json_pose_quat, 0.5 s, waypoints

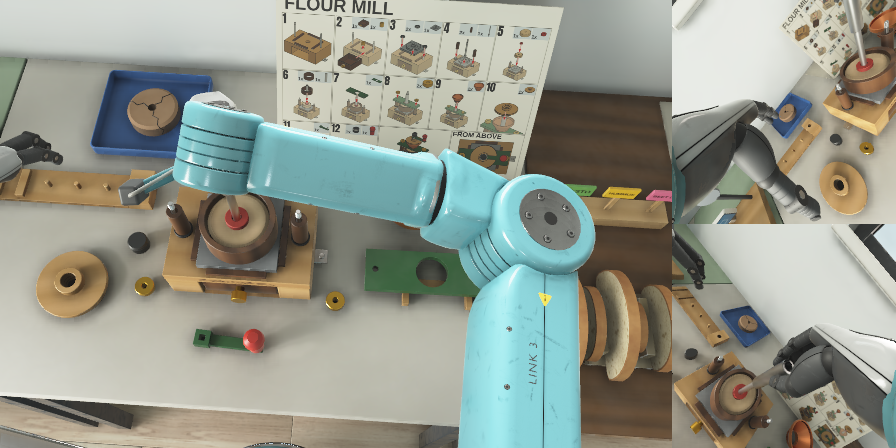R 477 30 296, 1 2 -100, 97 26 1, 13, tips 15 33 124, 24 61 125, 6 61 125. L 429 281 232, 0 0 -100, -97 26 0, 96, tips 16 26 115, 21 -120 116, 4 -120 117. Base. Camera 119 -123 918, 42 1 -91, 6 -100 2
{"right": {"position": [0.477, 0.030, 0.296], "rotation": [0.003, -0.609, -0.793, -0.011], "gripper": 0.013, "thumb": [0.015, 0.033, 0.124], "index": [0.024, 0.061, 0.125], "middle": [0.006, 0.061, 0.125]}, "left": {"position": [0.429, 0.281, 0.232], "rotation": [0.001, 0.609, -0.793, 0.000], "gripper": 0.096, "thumb": [0.016, 0.026, 0.115], "index": [0.021, -0.120, 0.116], "middle": [0.004, -0.120, 0.117]}, "base": [0.000, 0.000, 0.000]}

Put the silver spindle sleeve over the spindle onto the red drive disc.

{"right": {"position": [0.476, 0.030, 0.268], "rotation": [0.004, -0.609, -0.793, -0.011], "gripper": 0.000, "thumb": [0.017, 0.051, 0.118], "index": [0.022, 0.051, 0.121], "middle": [0.005, 0.052, 0.122]}, "left": {"rotation": [0.000, 0.609, -0.793, 0.000], "thumb": [0.016, 0.027, 0.115], "middle": [0.004, -0.121, 0.117]}}
